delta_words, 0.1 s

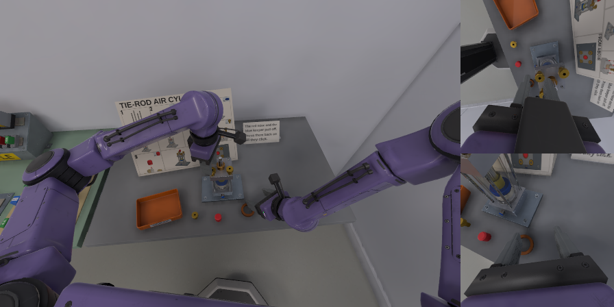R 97 629 300, -39 73 56, 82 0 57, 65. L -62 475 332, 0 100 0, 29 0 96, 30. Base. Head 6 51. Camera 684, 0 78 62, 100 0 0

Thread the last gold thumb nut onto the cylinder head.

R right 0 L left 11 down 9 near 16 tipnear 1 ccw 26 B500500500
